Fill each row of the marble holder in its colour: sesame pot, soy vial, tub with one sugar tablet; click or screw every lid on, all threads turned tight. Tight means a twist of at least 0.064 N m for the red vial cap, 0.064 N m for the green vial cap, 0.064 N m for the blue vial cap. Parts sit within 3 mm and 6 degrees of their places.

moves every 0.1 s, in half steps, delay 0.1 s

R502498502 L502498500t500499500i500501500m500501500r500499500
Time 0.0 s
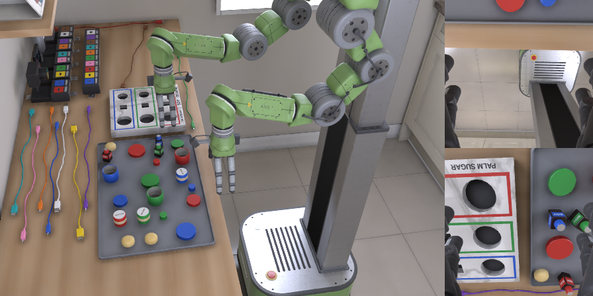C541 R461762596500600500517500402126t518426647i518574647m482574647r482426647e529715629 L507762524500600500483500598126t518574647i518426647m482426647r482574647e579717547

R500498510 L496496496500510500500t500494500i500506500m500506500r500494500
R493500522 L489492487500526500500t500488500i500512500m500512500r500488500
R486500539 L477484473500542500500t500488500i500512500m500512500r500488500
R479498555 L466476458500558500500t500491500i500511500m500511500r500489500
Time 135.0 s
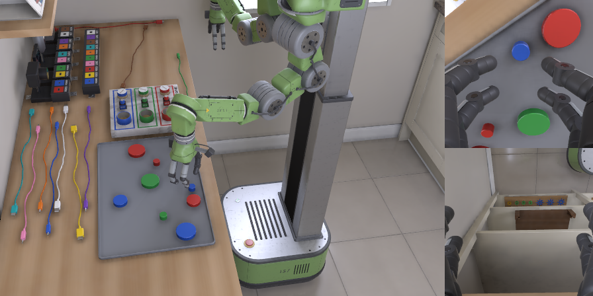C541 R502790766500600500518500402126t518426647i518574647m482574647r482426647e536744699 L481776531500600501459501409044t518530647i518470647m482470647r482530646e541735574

hold
hold
hold
hold
L504514500t500497500i500503500m500503500r500498500
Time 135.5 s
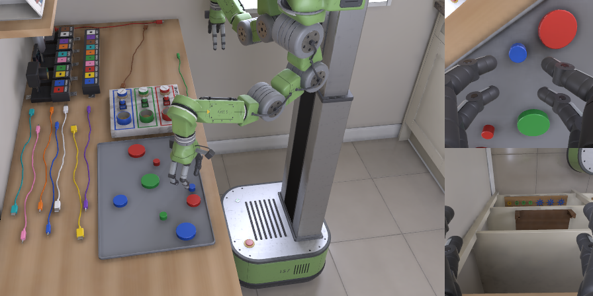C541 R502790766500600500518500402126t518426647i518574647m482574647r482426647e536744699 L481776531500600500459500409044t518530647i518470647m482470647r482530646e541736574

L504528502t500492500i500508500m500508500r500492500
L502534500498500500500t500488500i500512500m500512500r500489500
L502532500t500488500i500512500m500512500r500489500
L502522500t500498499i500503499m500503499r500497499
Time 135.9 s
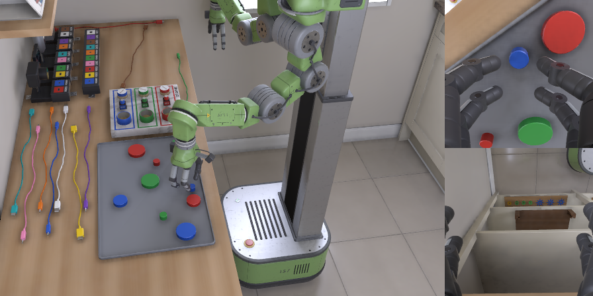C541 R502790766500600500518500402126t518426647i518574647m482574647r482426647e536744699 L481782531500600500459500409027t518521647i518478647m482478647r482522646e542740575

L502510500t500494498i500509497m500508497r500492497
L502504500t500499500i500501500m500503500r500497500
Lt500497500i500503500m500503500r500498500
Lt500495499i500508498m500505499r500495499
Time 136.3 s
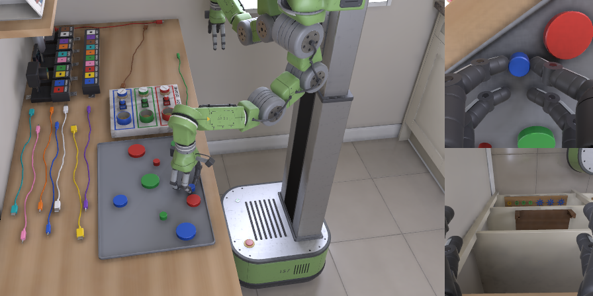C541 R502790766500600500518500402126t518426647i518574647m482574647r482426647e536744699 L481784531500600500459500409019t518517646i518483646m482485645r482516645e542741575

Lt500492497i500514495m500510496r500490496
Lt500492497
L502498500500498500500t500490497m500508498r500493498
L502488500500486500500i500513496m500504499
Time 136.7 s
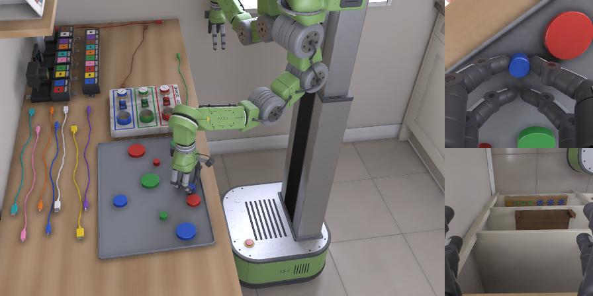C541 R502790766500600500518500402126t518426647i518574647m482574647r482426647e536744699 L481784531500600500459500409016t518516646i518484646m482492643r482508643e542741575

L500478504500468500500t500493498i500509497m500499501r500502501
L493466516500450500500t500496499i500505499m500495502r500505502
L483460531500438500500
L467462553500432500500i500506498m500497501r500503501e490472510
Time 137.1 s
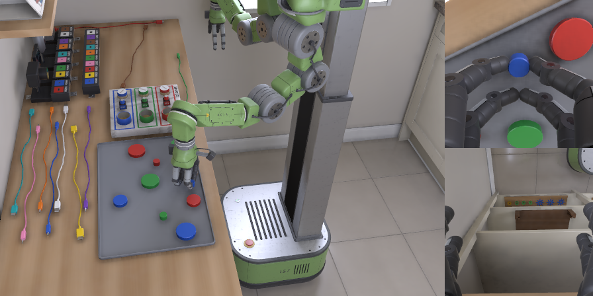C541 R502790766500600500518500402126t518426647i518574647m482574647r482426647e536744699 L480779534500600499486499401017t518516647i518483646m482492644r482510644e541735576

L457470570500432500500t500495498i500507497e483486513
L450476578500432500500i500508498m500501500r500499500e479492513
L448484580502430500500t500494497i500509497m500502499r500498499e475490515
L448488582502430502500t500493497i500511496m500504498r500496498e473490515
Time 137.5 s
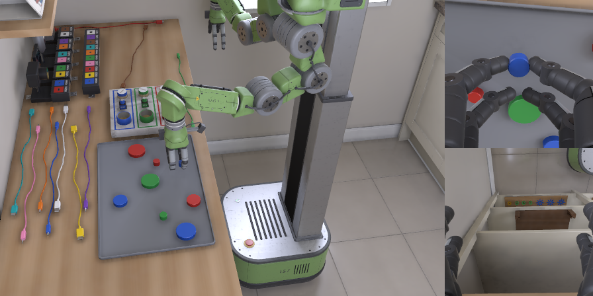C541 R502790766500600500518500402126t518426647i518574647m482574647r482426647e536744699 L470773549501600499536499407017t518516647i518483646m482490645r482512644e537732579

L450490582502432502500e469492517
L450490582502430500500t500491497i500513495m500505498r500495498e467488516
L450490582500430500500t500490497i500514495r500496499
L448490582500432502500m500504499r500496499
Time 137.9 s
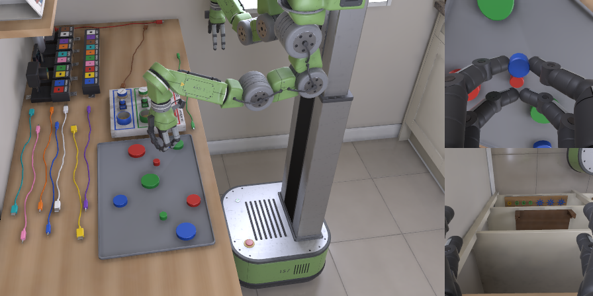C541 R502790766500600500518500402126t518426647i518574647m482574647r482426647e537743699 L459771567501600500577499437016t518516646i518484646m482494643r482508643e530729583

L448492582502432502500m500503499e457484520
L448490580502430502500t500492497i500512496m500502500r500498500e455484522
L448490580500430502500t500493497i500510497m500499500r500500501
L448488582500430502500t500494498i500509498m500498501r500502501
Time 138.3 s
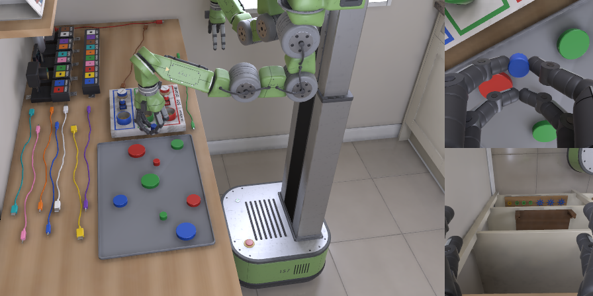C541 R502790766500600500518500402126t518426647i518574647m482574647r482426647e537743699 L447769585501600500598499483016t518516647i518483646m482494643r482508643e521724588

L448490582502430502500t500495498i500507498m500497501r500503501
L448490580502432502500t500496499i500507498m500497501r500503501
L448492580500432502500t500497499i500506498m500497501r500503501e448474534
L448492580500430502500m500497501r500503501e446480536
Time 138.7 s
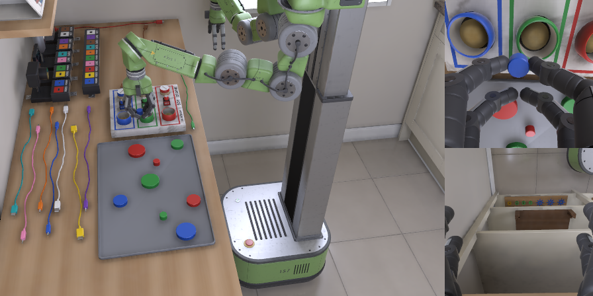C541 R502790766500600500518500402126t518426647i518574647m482574647r482426647e537743699 L436768603501600500594499533017t518516647i518483647m482491644r482510644e510716596

L450492576502430502500
L459494562500432502500
L468498549500434502500t500495498i500507498m500501500r500499500
L481504529502444502500i500508497
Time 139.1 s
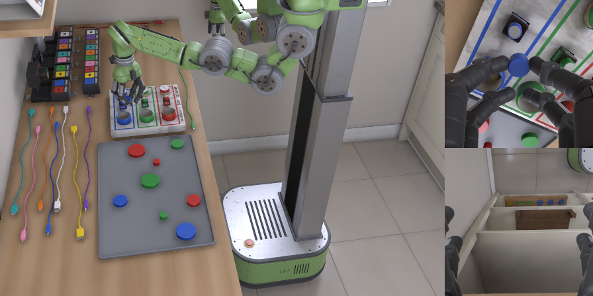C541 R502790766500600500518500402126t518426647i518574647m482574647r482426647e537744699 L426767619501600499566500575017t518516647i518483647m482489645r482512645e500709603

L491506514502458502500t500494498m500502499r500498499
L498504502500476502500t500495498
Li500506498m500499500r500501500
Lt500496499
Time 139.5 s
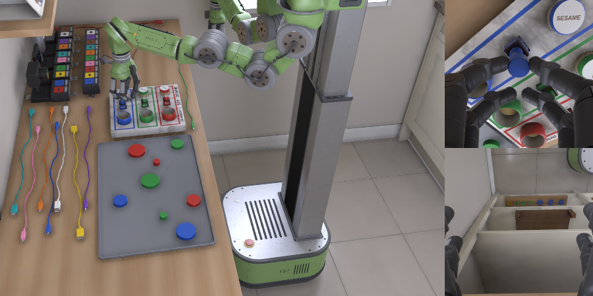C541 R502790766500600500518500402126t518426647i518574647m482574647r482426647e537744699 L424768622501600500544500590017t518516647i518483646m482491644r482511644e499708604

hold
L502500498500496502500
L500504502500472502500
L498506506500446500500
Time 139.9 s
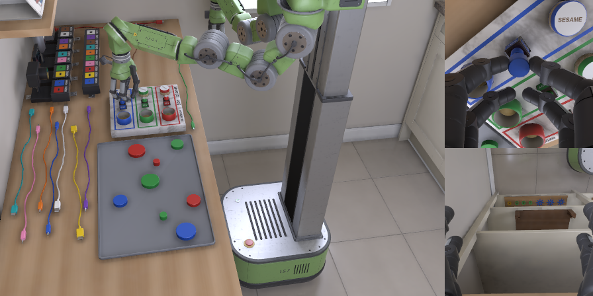C541 R502790766500600500518500402126t518426647i518574647m482574647r482426647e537744699 L424768622500600500541500591017t518516647i518483646m482489645r482512645e499708604

L498510508500434500500
L502514506500436500500
L504514502500460500500
L504508500500488502500t500495498i500507498m500501500r500499500
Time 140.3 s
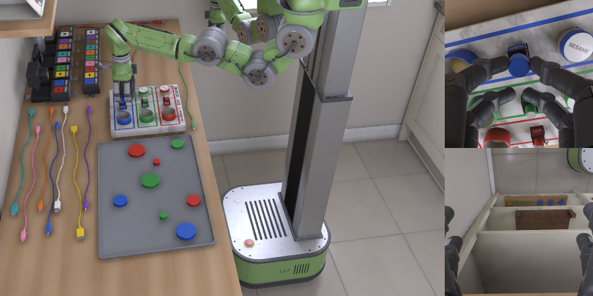C541 R502790766500600500518500402126t518426647i518574647m482574647r482426647e537744699 L423770624500600500501500600017t518516647i518483646m482489645r482512645e498706605

L502504498500512502500i500506498m500500501r500500501
L502502494502532500500
L502500490502558500500t500496499r500501500
L501500488500582500500
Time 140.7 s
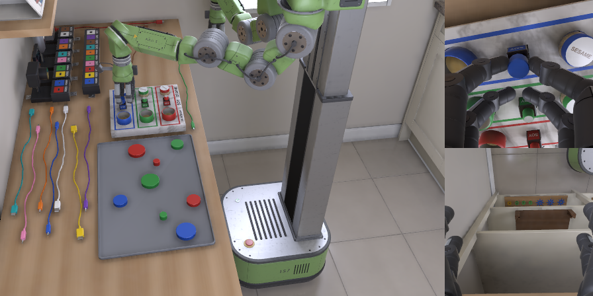C541 R502790766500600500518500402126t518426647i518574647m482574647r482426647e537744699 L423772624500600500505500600017t518516647i518483646m482489645r482512645e498708604

L497500486500594500500
L497500486500596500500
L495500488500596500500
L492500490500596500500
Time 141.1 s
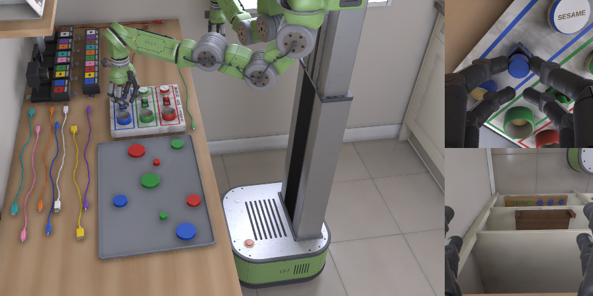C541 R502790766500600500518500402126t518426647i518574647m482574647r482426647e536744699 L422772621500600500572500570017t518516647i518483646m482489646r482513645e497711603

L490500494500596500500
L490500496500596500500
L490500496500596500500
L490500498500596500500
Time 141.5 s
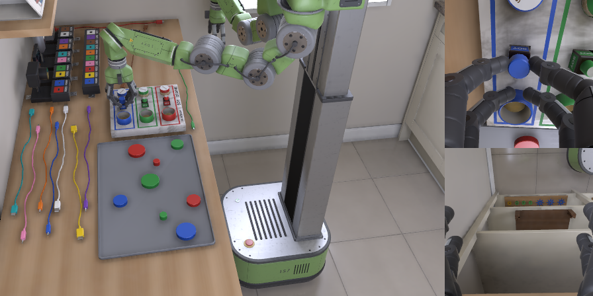C541 R502790766500600500518500402126t518426647i518574647m482574647r482426647e537744699 L420772620500600500600500505017t519516647i518483646m482489646r482513645e494713603

L490500502500596500500
L490500504502596500500
L492500506502596500500
L494500506500596502500
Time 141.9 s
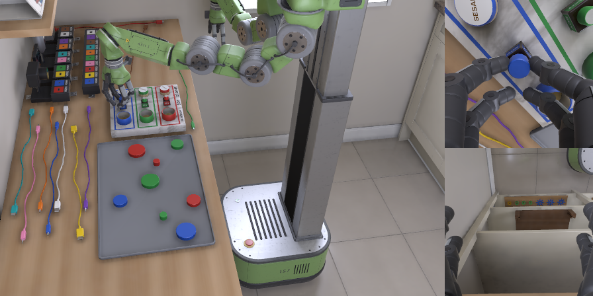C541 R502790766500600500518500402126t518426647i518574647m482574647r482426647e537744699 L417772621501600500579499439017t519516647i518483646m482489646r482513645e492714604

L496500508500596502500
L496500510500594500500
L498500510500596500500i500505499
L500500510502596500500
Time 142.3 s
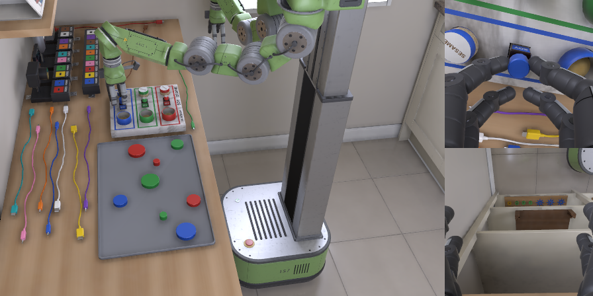C541 R502790766500600500518500402126t518426647i518574647m482574647r482426647e537744699 L415772623501600500520499402017t519516647i518483646m482489646r482513645e490715605

L504500510502596500500
L506500510500596502500m500499500
L508500510500594502500t500497499i500505499
L510500510500596500500
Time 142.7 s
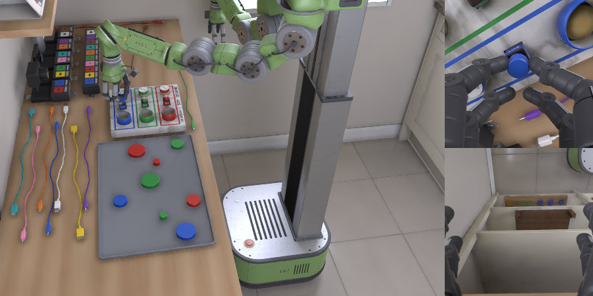C541 R502790766500600500518500402126t518426647i518574647m482574647r482426647e537744699 L416772625500600499450500413017t519516647i518483647m482489646r482513645e490718607

L512500509500596500500m500499500r500501501
L512500507502596500500i500505499
L514500503502596500500
L516500501500596500500
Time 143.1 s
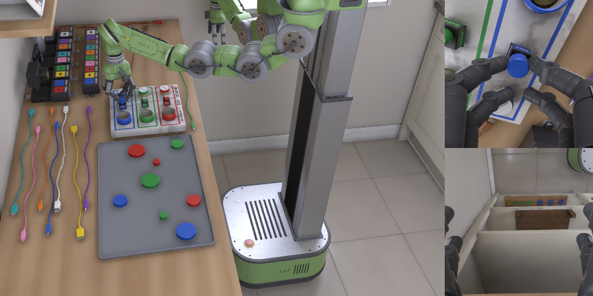C541 R502790766500600500518500402126t518426647i518574647m482574647r482426647e537744699 L418772627500600500406500467017t519516647i518482647m482488646r482514646e492721607

L514500499500596500500
L514500499500592500500
L512500497500576500500t500498499i500504499
L510500496502558500500m500499500
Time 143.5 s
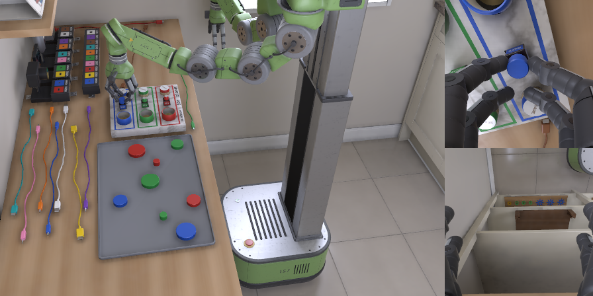C541 R502790766500600500518500402126t518426647i518574647m482574647r482426647e537744699 L420772628500600499406500535017t519516647i518482647m482488646r482514646e494725607

L506500496502532500500r500501500
Lt500497499i500506498m500500499r500500499
L502500498500502500500i500507498m500502499r500498499
hold
